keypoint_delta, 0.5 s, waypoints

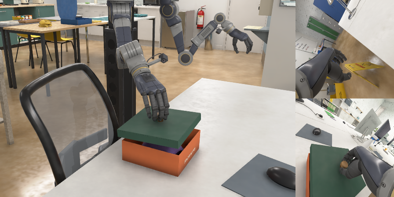R 46 365 859, 19 96 -19, 39 -25 -89, 20, tips 15 29 124, 21 64 125, 3 64 125, -13 59 122, -27 61 109. L 566 331 1762, 29 94 17, -79 14 59, 46, tips 15 -17 124, 21 -77 126, 4 -77 125, -13 -78 122, -28 -80 109. Base. Camera 504, 1 34 94, 100 -2 0

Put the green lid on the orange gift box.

R506521501506496487495503513t501515496i500491498m500496499r500500500l500500500 L500500501504500496497501501t500501500i500501500m500500500r500500500l500500500 B500500500
